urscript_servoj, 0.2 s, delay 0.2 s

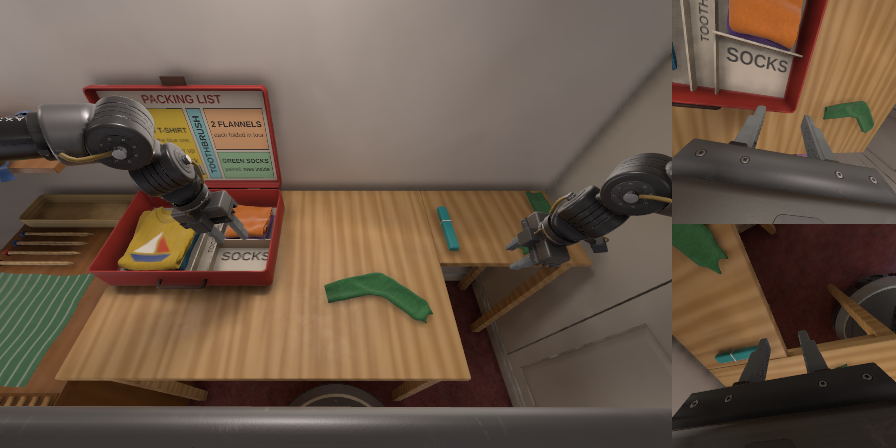R joints 98 65 -121 107 -56 -5 45, 470 -442 121, 15 9 -98, -99 10 -14, 41. L joints 99 45 -108 115 -63 3 -21, 483 243 192, 4 -24 -97, -1 -97 24, 50. Torso joints 752. Base. Head 0 52. Camera 125 0 690, 62 0 -79, 0 -100 0
servoj([1.7191, 1.1380, -2.1193, 1.8736, -0.9797, -0.0862, 0.7848]) # right
rq_move(161) # right
servoj([1.7291, 0.7931, -1.8912, 2.0112, -1.0922, 0.0579, -0.3603]) # left
rq_move(138) # left
set_torso([0.752])
set_base([0.000, 0.000, 0.0000])
set_head([0.0021, 0.9063])

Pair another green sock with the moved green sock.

servoj([1.7009, 1.0846, -2.1376, 1.6662, -0.9840, -0.0176, 0.8876]) # right
servoj([1.7255, 0.7929, -1.8925, 2.0086, -1.0897, 0.0558, -0.3634]) # left
set_torso([0.753])
set_base([0.000, 0.000, -0.0001])
